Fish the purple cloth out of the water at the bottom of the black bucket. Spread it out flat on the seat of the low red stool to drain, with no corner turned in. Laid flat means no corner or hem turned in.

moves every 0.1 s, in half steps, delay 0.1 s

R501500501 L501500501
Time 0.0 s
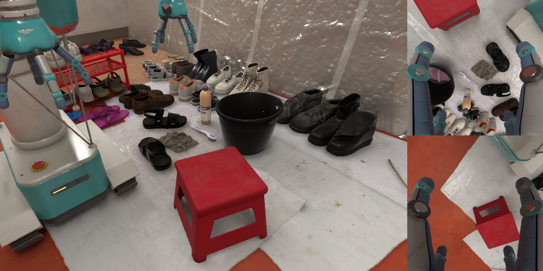C535 R426548360501600500575499566126t500427623i572500623m500572623r428500623e375486311 L477550443500600500425500434126t500573623i573500623m500427623r427500623e484462507

R500506503e492518491 L500506503e504506496
R500522503e492552489 L500522503e506528497
R500540503501500501500e493580487 L500538503501500501500e507556501
R501550501e494590486 L501548501e508570503
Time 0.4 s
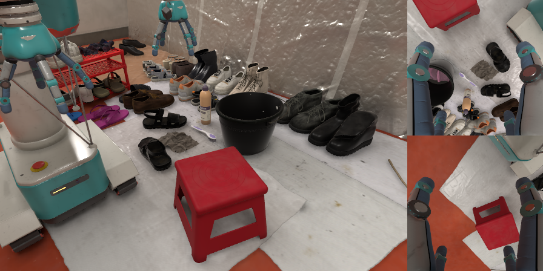C535 R426552360501600501575499566126t500427623i572500623m500572623r428500623e375492311 L476553443500600501425500434126t500573623i573500623m500427623r427500623e484465508

R500552503e494592489 L500554500e509562497
R499544501e497580489 L501546499e507534490
R500540500e497574489 L513524473489504494500e509512477
R501534501e499568490 L514518472e507504476
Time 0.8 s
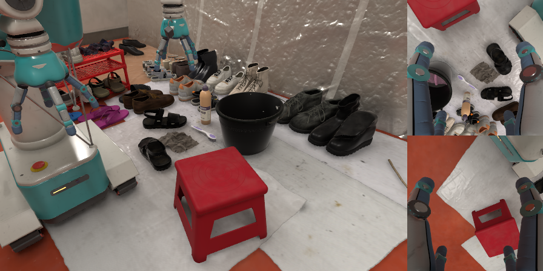C535 R426563360500600501575499566126t500427623i572500623m500572623r428500623e375511310 L477564442500600500425500434126t500573623i573500623m500427623r427500623e485478508

R501520501499500499500e503562492 L496536516503498503500e502512487
Re499538493 L488530531508496506500
R501496501
hold
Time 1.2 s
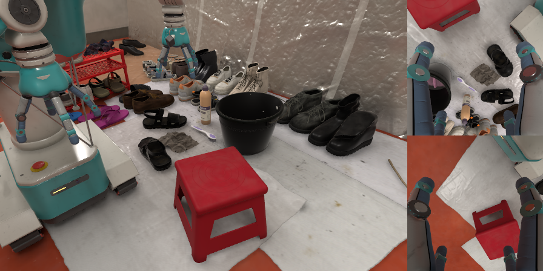C535 R426566360501600501575499566126t500427623i572500623m500572623r428500623e377523309 L477568443499600501425500434126t500573623i573500623m500427623r427500623e485480507

hold
hold
hold
L503502503
L508502503
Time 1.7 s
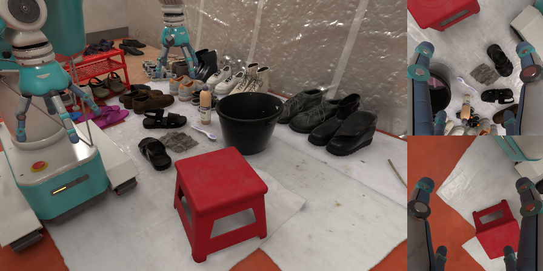C535 R426566360501600501575499566126t500427623i572500623m500572623r428500623e377523309 L477568443499600501425500434126t500573623i573500623m500427623r427500623e485480506

L518502504500500497500
L525502506
L532502507499502496500
L538502507500502494500e497510511
